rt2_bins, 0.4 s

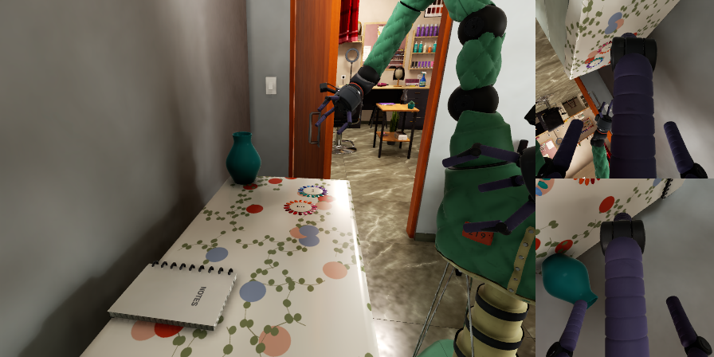R 248 -527 249, 81 -2 -58, 25 92 31, 102. L 482 19 251, 6 -85 -52, 99 -1 12, 102. Camera 985 213 451, -53 -77 -36, -82 57 -2

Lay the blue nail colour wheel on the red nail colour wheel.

0 127 128 101 128 128 128 0 128 128 101 128 128 128 0
